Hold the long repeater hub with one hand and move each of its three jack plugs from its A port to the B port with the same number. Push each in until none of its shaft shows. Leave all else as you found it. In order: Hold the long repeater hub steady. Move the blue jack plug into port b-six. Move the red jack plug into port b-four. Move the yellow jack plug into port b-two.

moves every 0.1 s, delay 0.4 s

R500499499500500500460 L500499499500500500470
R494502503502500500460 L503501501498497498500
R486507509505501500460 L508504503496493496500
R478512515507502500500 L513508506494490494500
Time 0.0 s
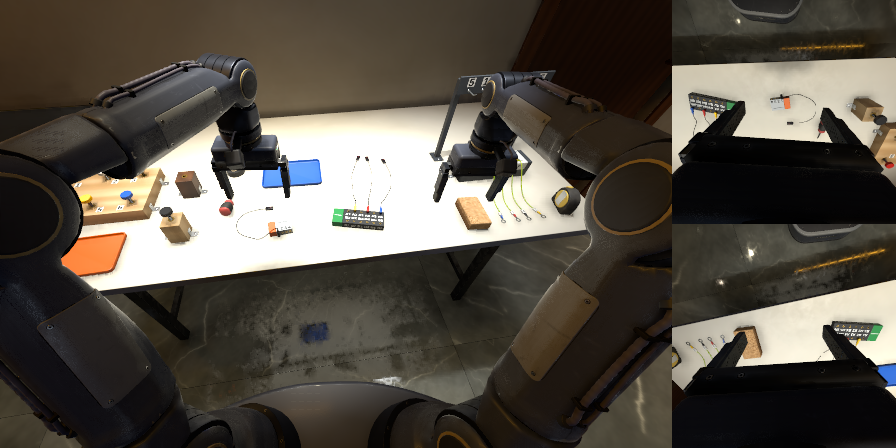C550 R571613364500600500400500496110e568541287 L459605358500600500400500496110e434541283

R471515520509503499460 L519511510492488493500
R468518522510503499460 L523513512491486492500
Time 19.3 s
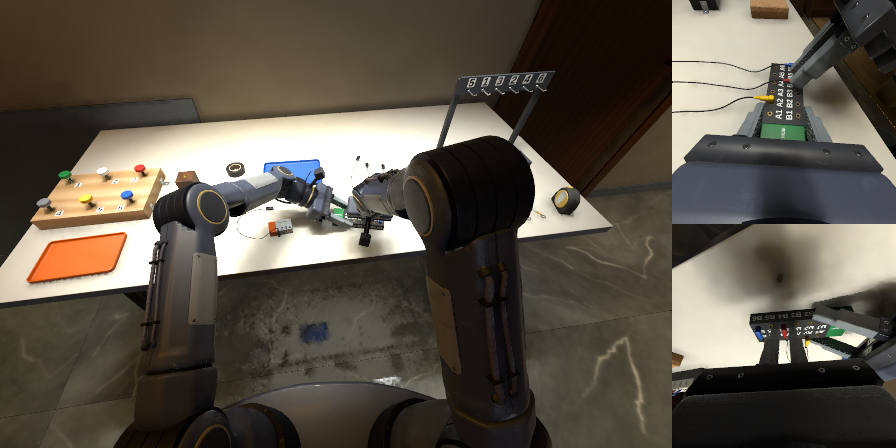C550 R522651384505587550401500511014e531548298 L511657389586550491489500401055e440589329

R487508516
R493511509
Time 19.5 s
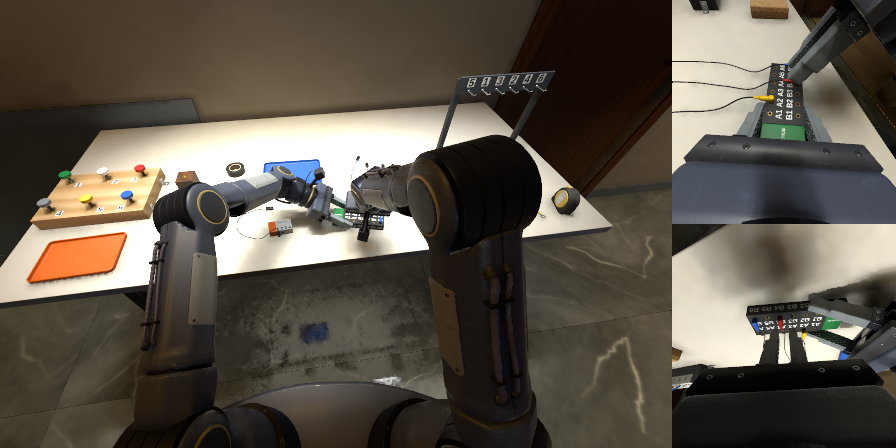C550 R521648386505586550401500510014e531547298 L511657389586550491489500401055e439589329

R497511503
R500509500
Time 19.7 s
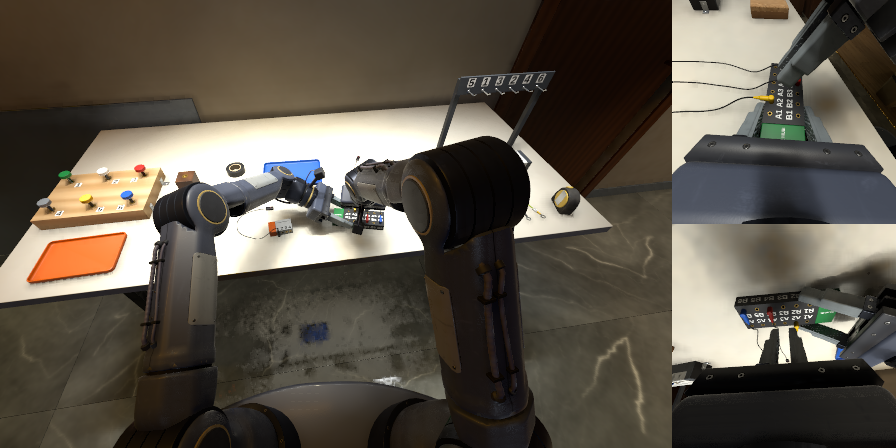C550 R517647390506587550401500511014e530549300 L511657389586550491489500401055e440589329

R501506499
R501504499
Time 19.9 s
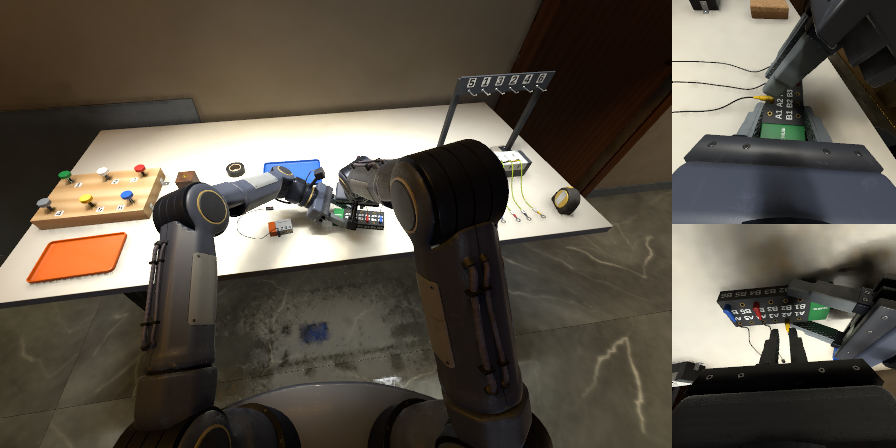C550 R515649394506587550401500511014e528552303 L511657389586550491489500401055e440589329

hold
hold
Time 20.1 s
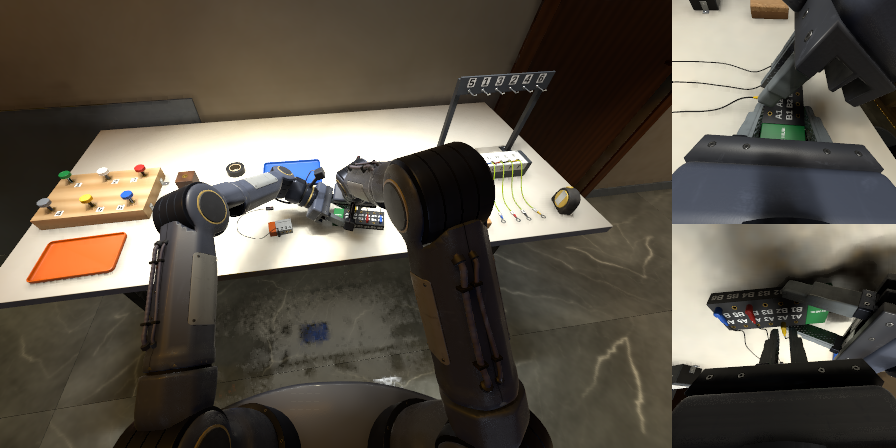C550 R514651395506587550401500511014e527554305 L511657389586550491489500401055e440589329

R500500500500500500486
hold
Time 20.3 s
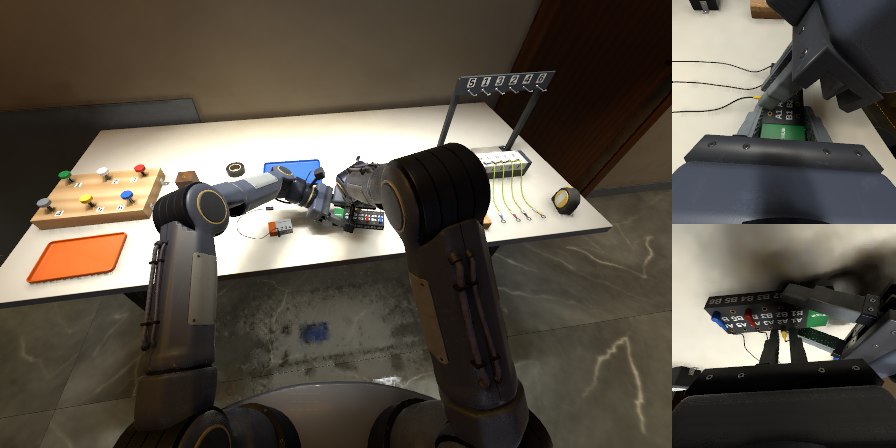C550 R514653395505587550401500511014e526554305 L511657389586550491489500401055e440589329

hold
hold
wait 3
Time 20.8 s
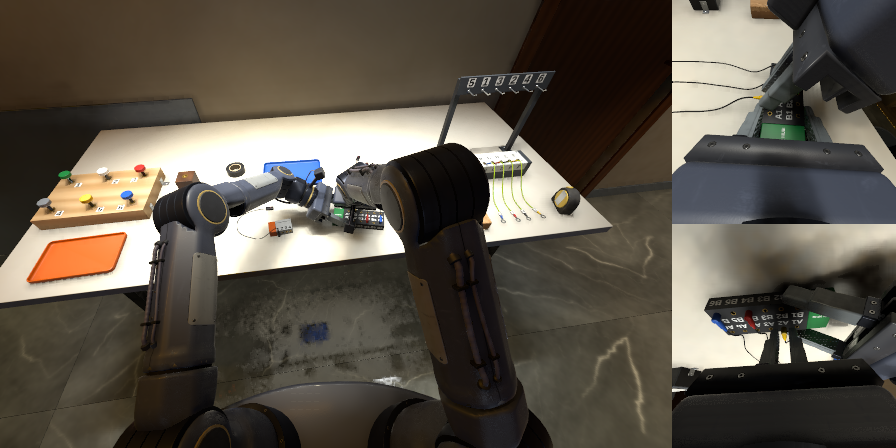C550 R514653395505586550401500511014e526554305 L511657389586550491489500401055e440589329

hold
R500497500
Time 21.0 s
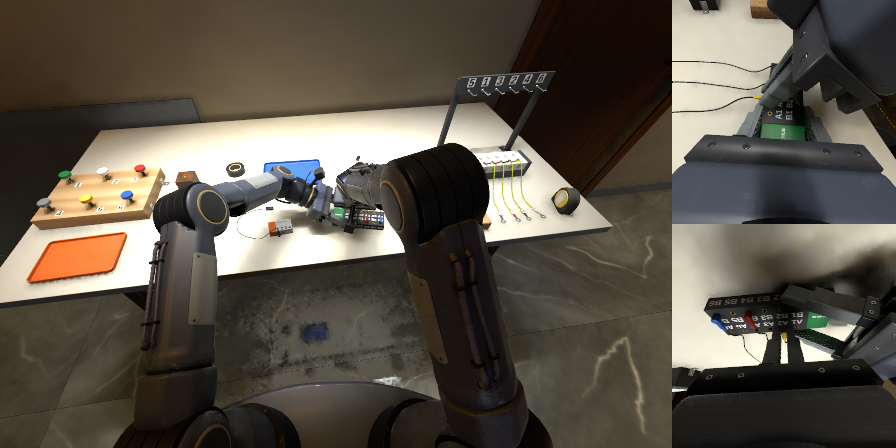C550 R514653395505587550401500511007e526554305 L511657389586550491489500401055e440589329

R500494500
R500491500
R500487499
R500486499
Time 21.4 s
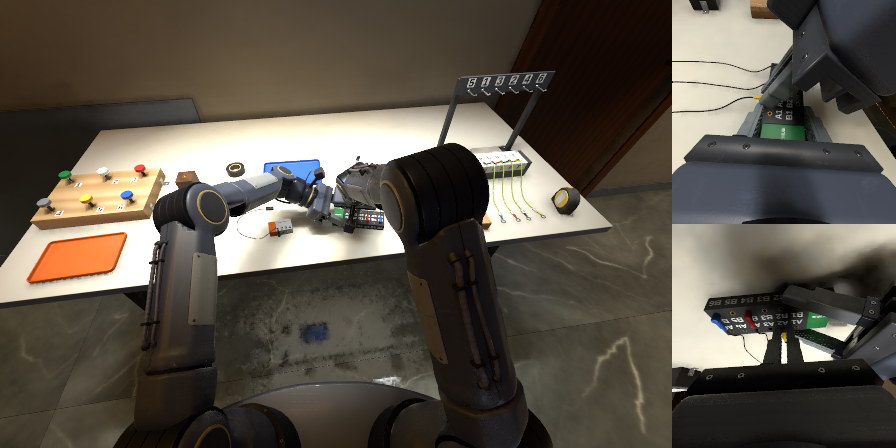C550 R514653395505587550401500511007e526554305 L511657389586550491489500401055e440589329

R500490497
R500495492
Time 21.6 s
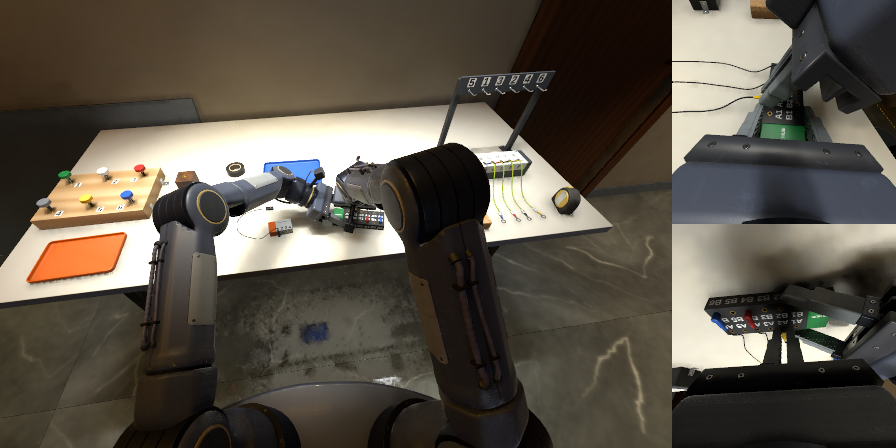C550 R514652395506587549401500511007e526554305 L511657389586550491489500401055e440589329

R499497487
R499499484
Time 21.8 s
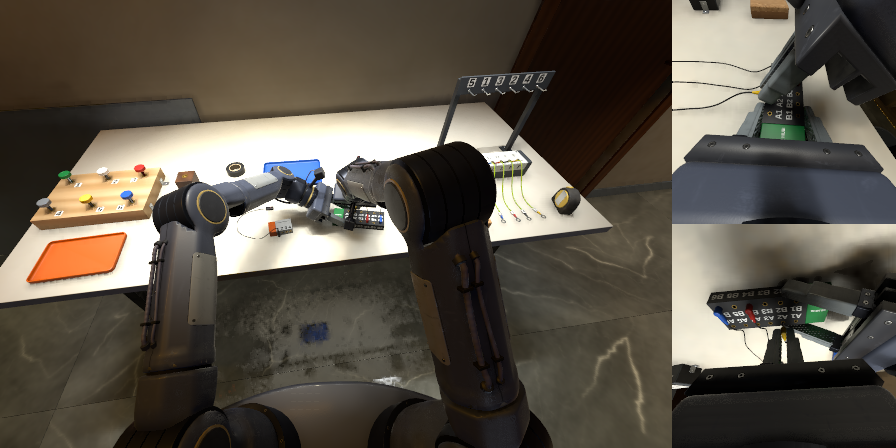C550 R514649395505586550401500511007e527553304 L511657389586550491489500401055e439589329

R499500482
R499502485
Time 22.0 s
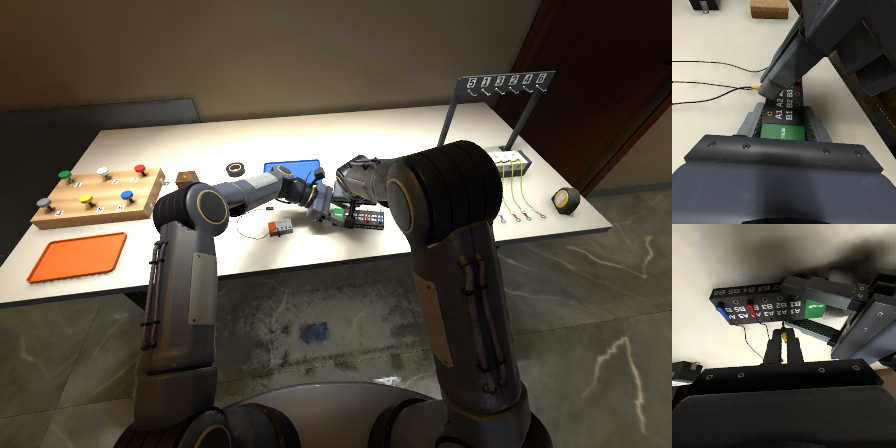C550 R514648394505586550401500511007e528552303 L511657389586550491489500401055e440589329

R499503489
R500502494
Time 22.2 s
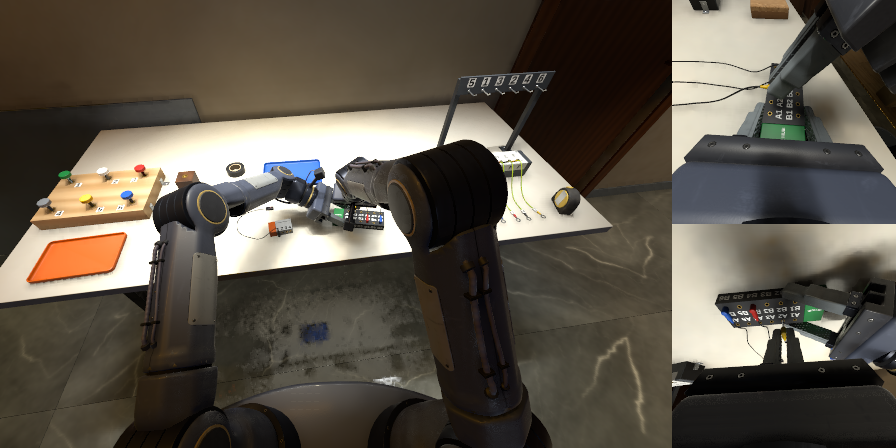C550 R513647391505586550401500511007e527551301 L511657389586550491489500401055e440589329

hold
hold
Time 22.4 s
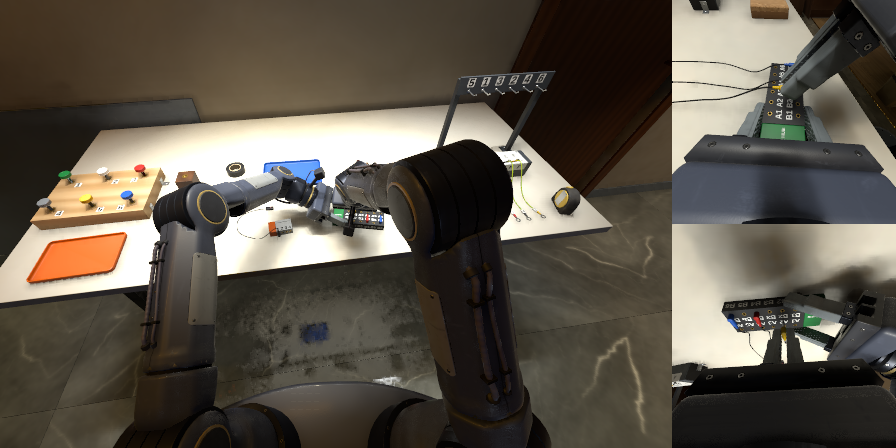C550 R513647387505586550401500511007e527549299 L511657389586550491489500401055e440589329

hold
R500503500
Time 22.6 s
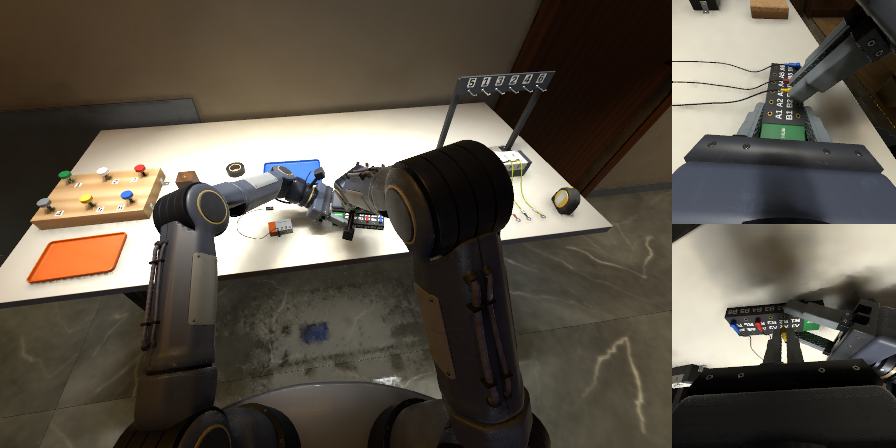C550 R513648386505586550401500511007e526549297 L511657389586550491489500401055e440589329

R500506500
R500508499
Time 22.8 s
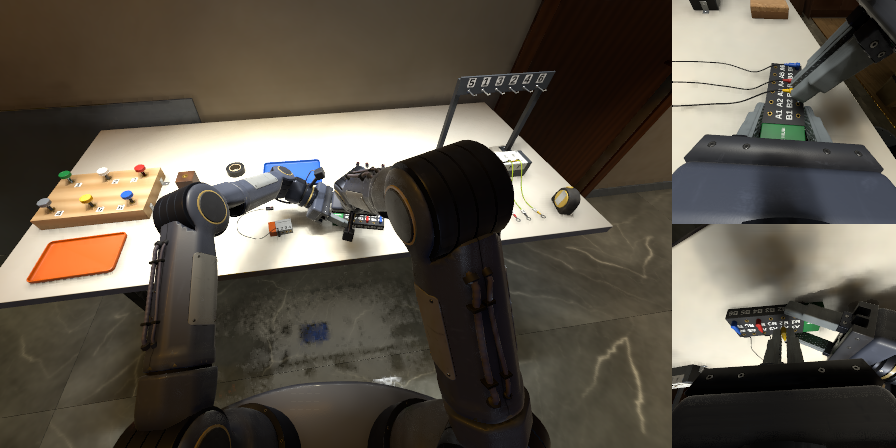C550 R513648385505586550401500511007e526548297 L511657389586550491489500401055e440589329

R501509499
R500509499
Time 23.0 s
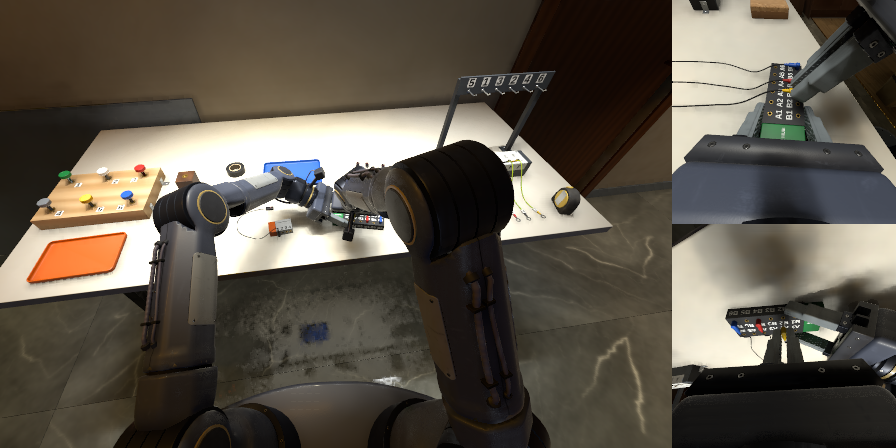C550 R513648385505586550401500511007e526548297 L511657389586550491489500401055e440589329

R500509499
R500507498
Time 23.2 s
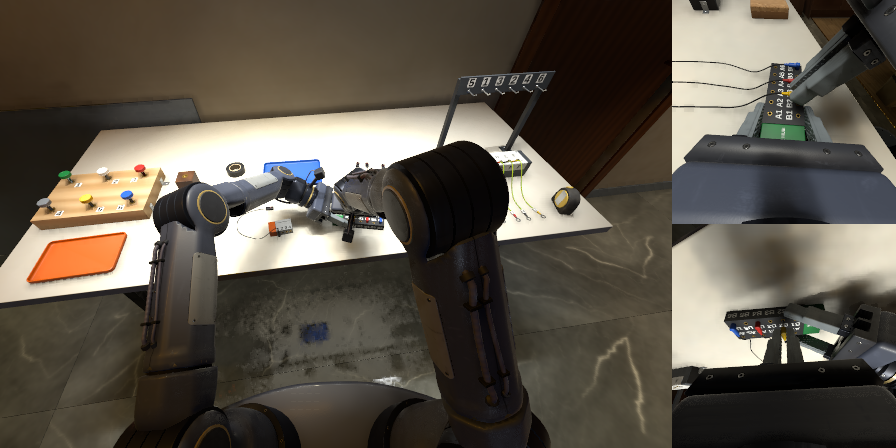C550 R513650385505586550401500511007e526549298 L511657389586550491489500401055e440589329

R500508498
R500508498
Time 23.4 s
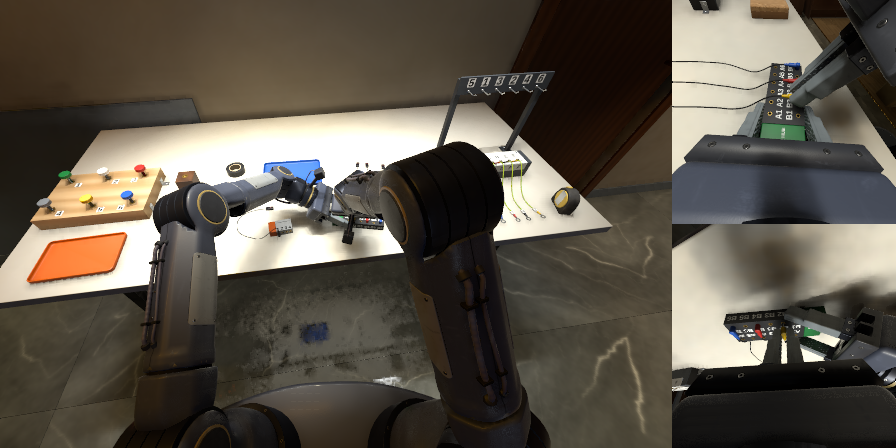C550 R513651386505586550401500511007e525550298 L511657389586550491489500401055e440590329

R500509498
R500508498
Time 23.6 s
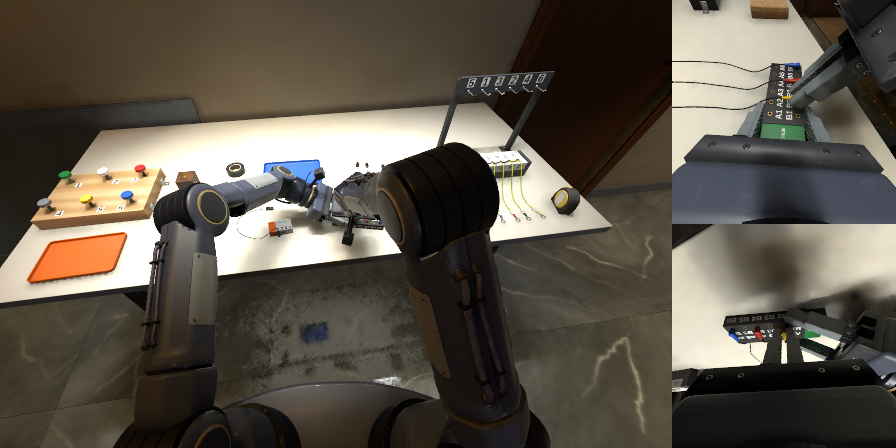C550 R513652386506586551401500511007e524550299 L511657389586550491489500401055e440590329

R500507498
hold
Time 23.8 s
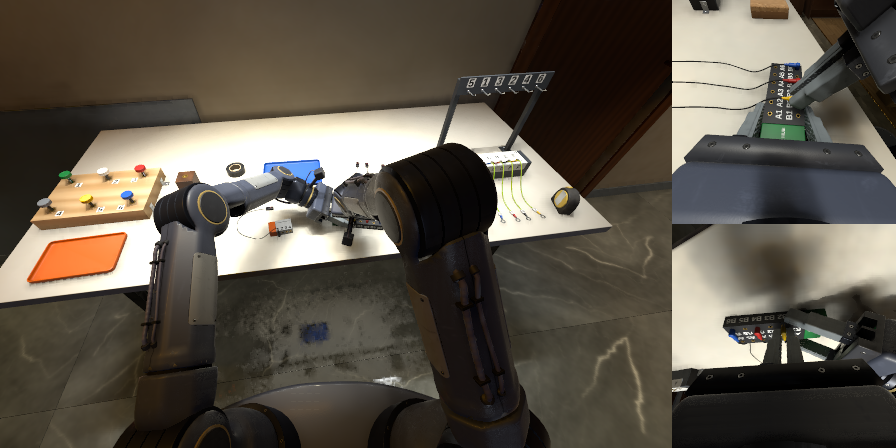C550 R513652386506586551401500511007e524550299 L511657389586550491489500401055e440590329

hold
R500503499
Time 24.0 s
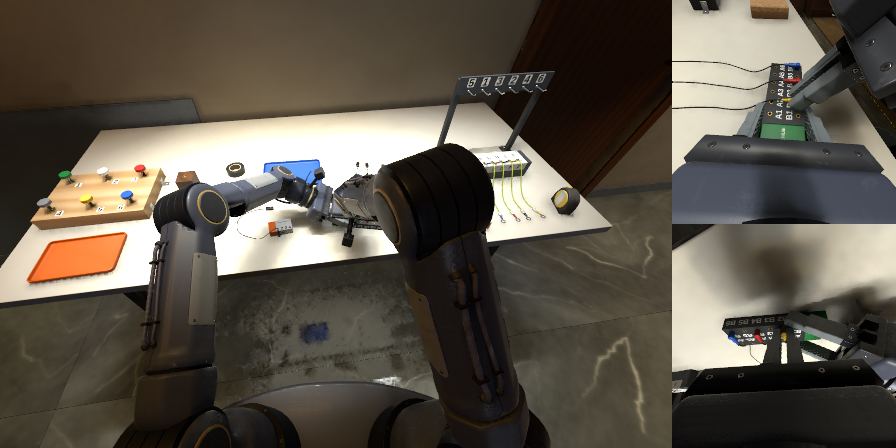C550 R513653386506586551401500511007e524551299 L511657389586550491489500401055e440590329

R501500499
R501499499
hold
R500499499
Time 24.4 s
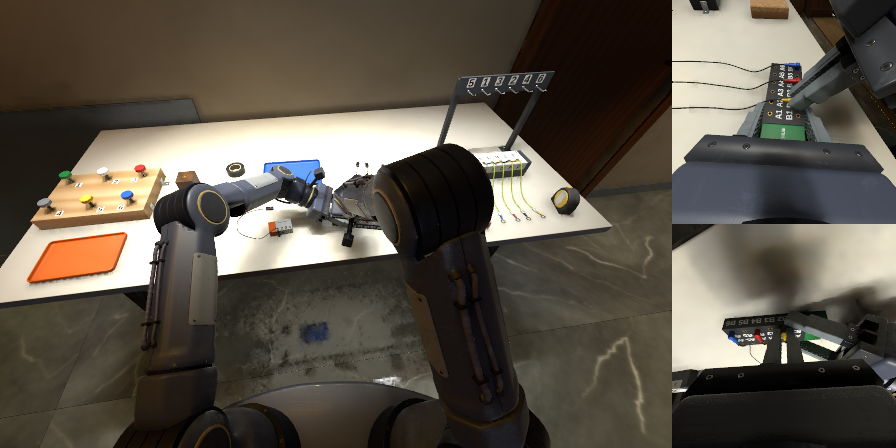C550 R513653386506586551401500511007e523551299 L511657389586550491489500401055e440590329

hold
L499511498
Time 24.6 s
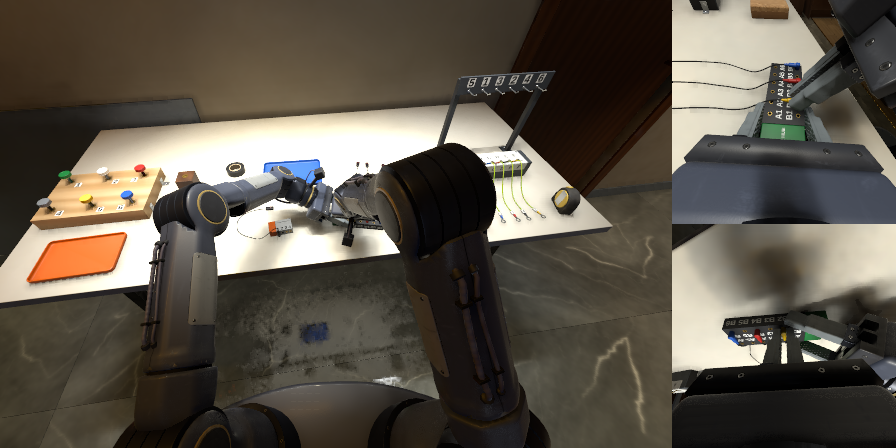C550 R513653385505586550401500511007e524550299 L511657389586550491489500401055e440590329

L500506498500500501500
R500500499500500500510 L500501498500500500525
R500500499500500500507 L500500498
hold
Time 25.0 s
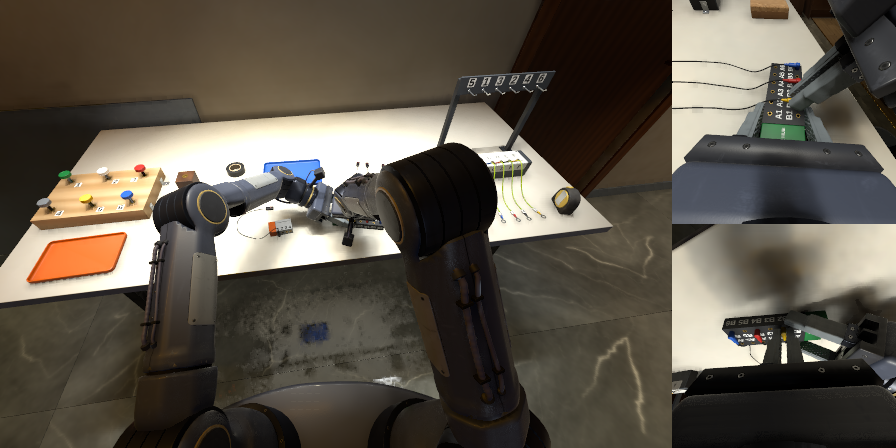C550 R513653385505586550401500511007e524550299 L511657389586550491489500401055e440589329

hold
hold
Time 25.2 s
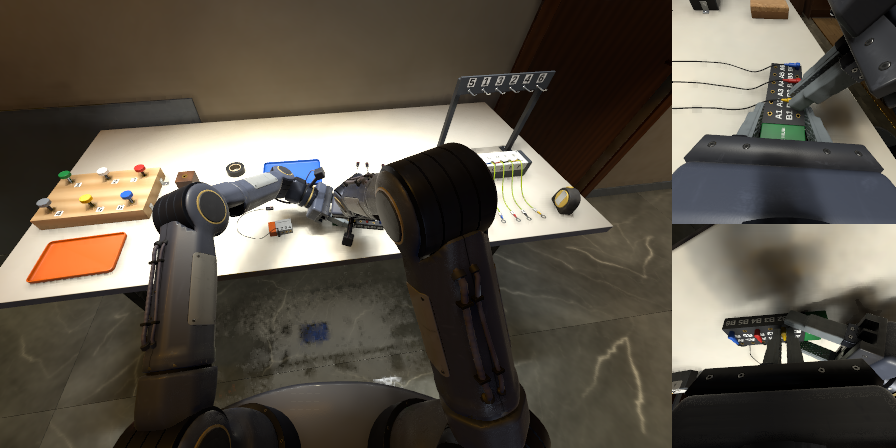C550 R513653385505586550401500511007e524550299 L511657389586550491489500401055e439589329

hold
R501499499 L500498499
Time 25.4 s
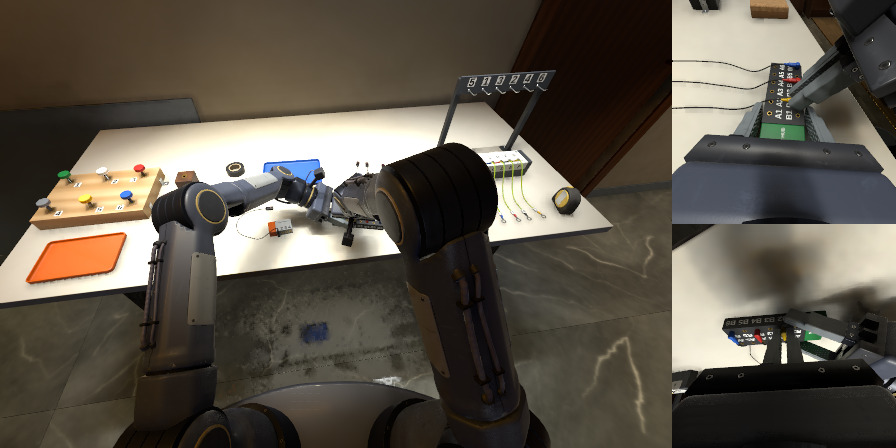C550 R513653385506586550401500511007e524550298 L511657388586550491489500401067e439589328

R501495499 L498494499
R501489499 L495489500
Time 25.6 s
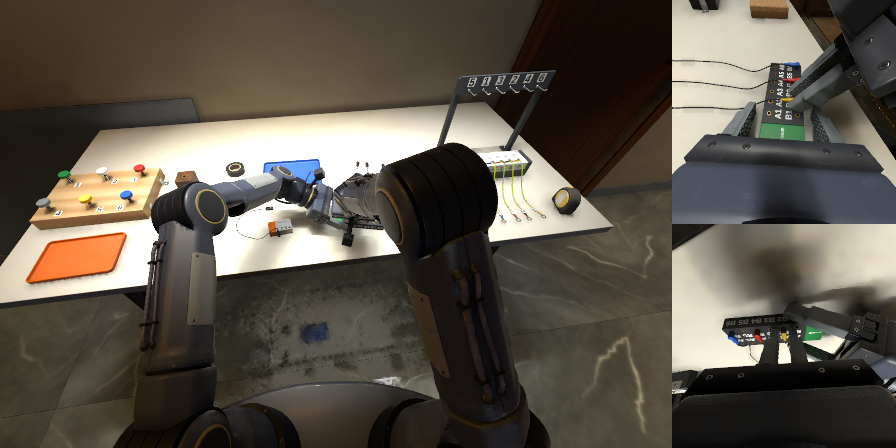C550 R513653385506586550401500511014e524550298 L511657388586550491489500401080e439589328

R501483499 L492484500
R504478499 L488478500
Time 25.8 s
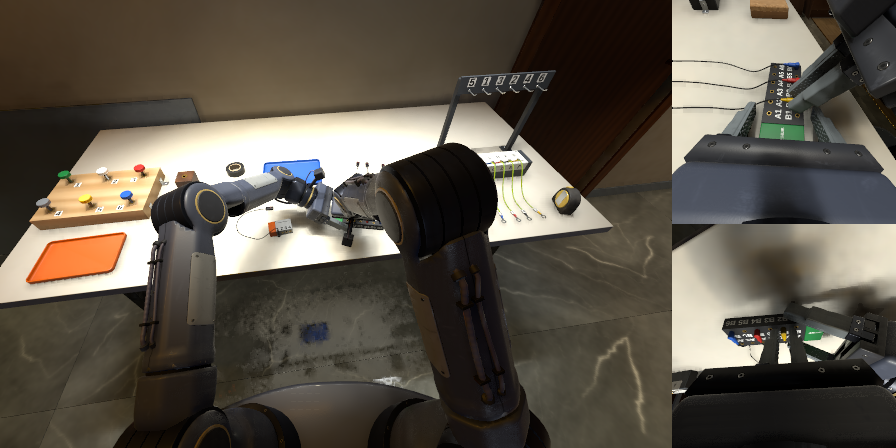C550 R513653385506586550401500511014e524550298 L511657388586550491489500401080e439589328

R511474498 L484473501
R518472497 L481471501
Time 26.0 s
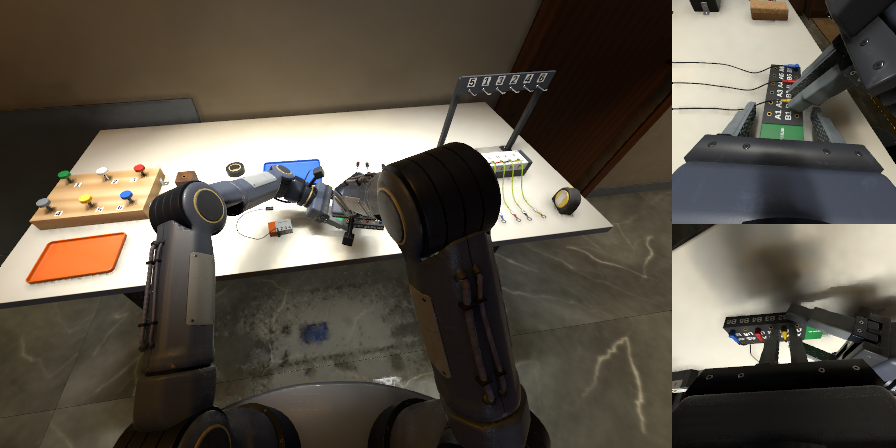C550 R513652385506586550401500511014e524550298 L511655388586550491489500401080e439588328

R521474497 L481473501
R519480497 L484477501
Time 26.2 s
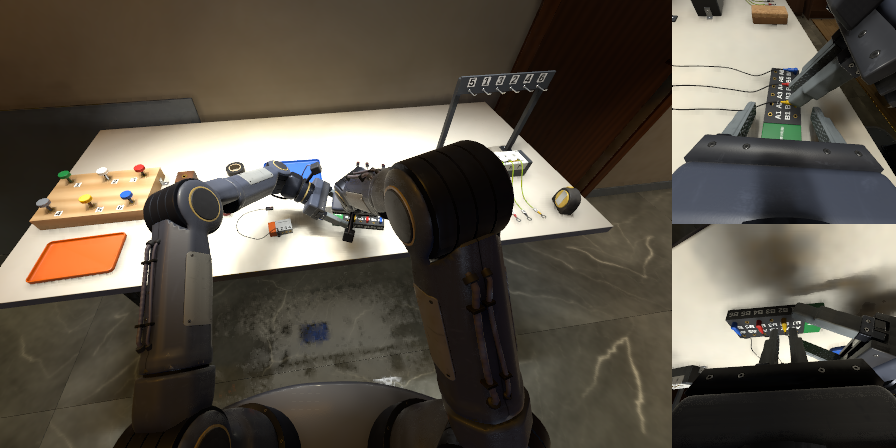C550 R513648385505586550401500511014e526548296 L509651388586550491489500401080e438586327

R514485498 L488483501
R510490498 L492488500
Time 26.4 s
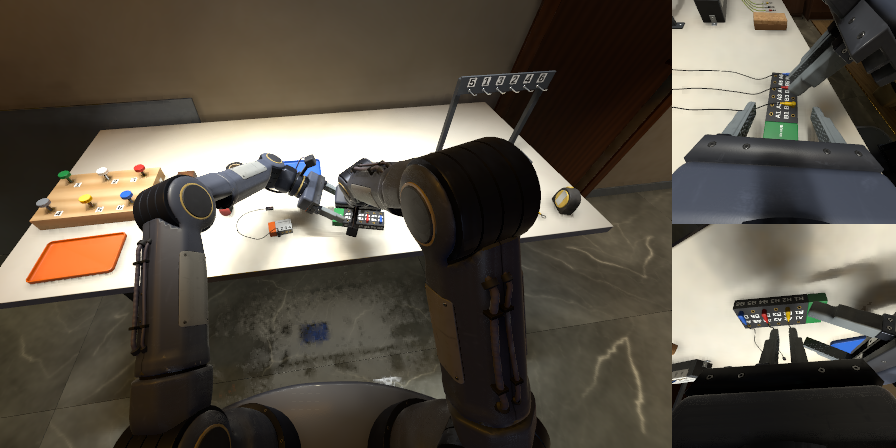C550 R516642384505586550401500511014e529546294 L505645389586550491490500401080e436583326

R506494499 L495493500
hold
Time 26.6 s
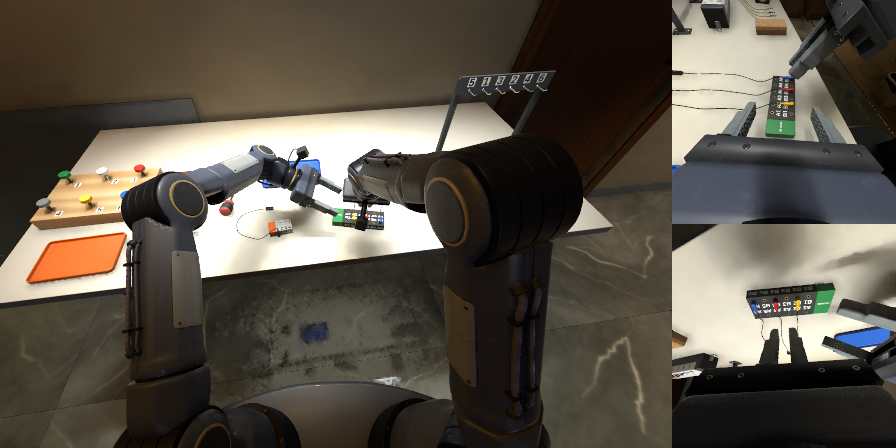C550 R520636384505586550401500511014e534543292 L501640389586550491490500401080e434580324

hold
hold
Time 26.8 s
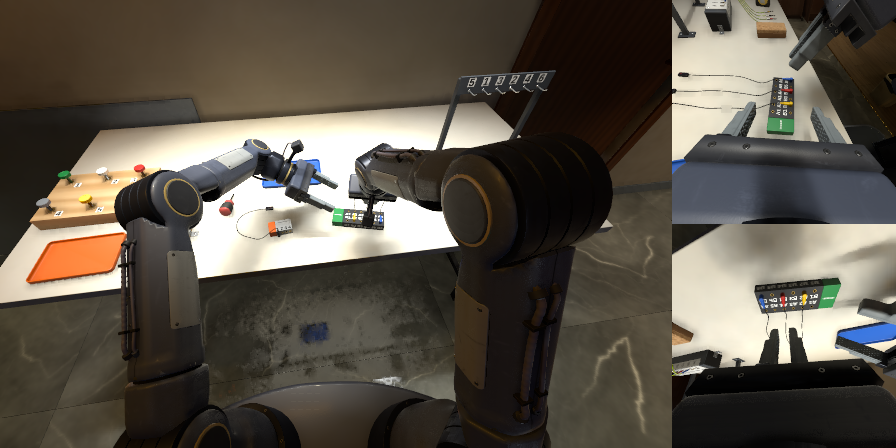C550 R523634384505586550401500511014e537542290 L498637389586550491489500401080e433579323

hold
hold
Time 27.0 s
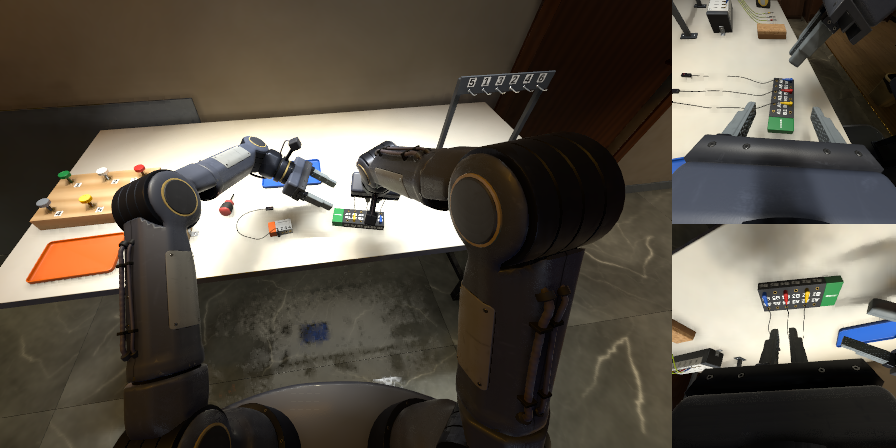C550 R524633384505587550401500511014e538541290 L497635390586550491490500401080e433578323

hold
hold
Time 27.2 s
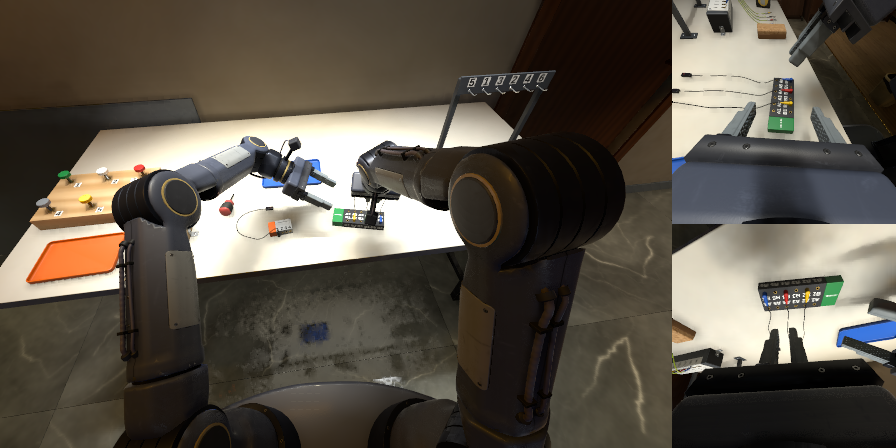C550 R524633384505587550401500511014e539541290 L497636390586550491489500401080e433578323

hold
hold
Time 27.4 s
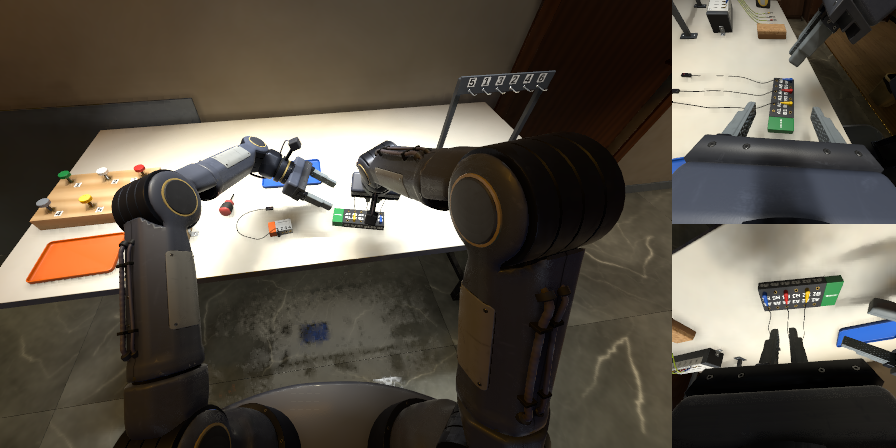C550 R524633384505586550401500511014e539541290 L498636390586550491489500401080e433578323

hold
hold
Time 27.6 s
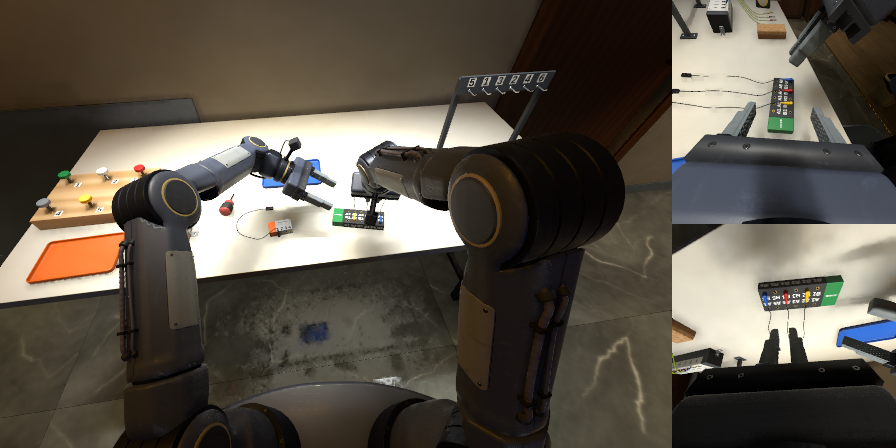C550 R524633384506586550401500511014e538541290 L498636390586550491489500401080e433578323

hold
hold
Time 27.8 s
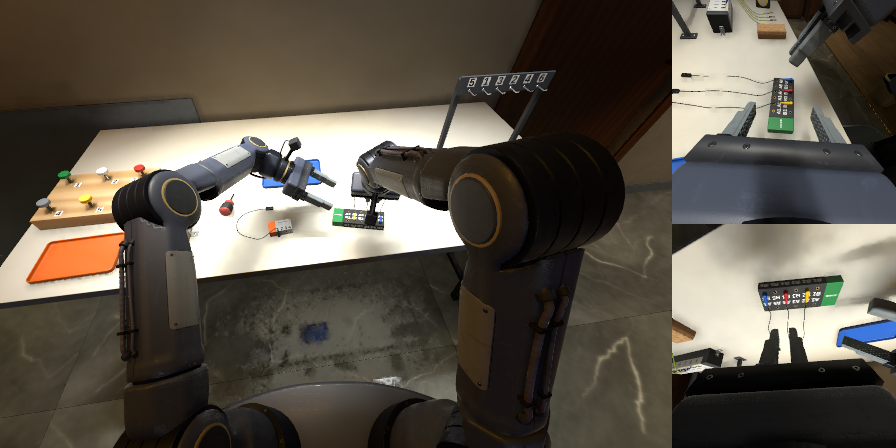C550 R524633384506586550401500511014e538541290 L498636390586550491489500401080e433578323

done
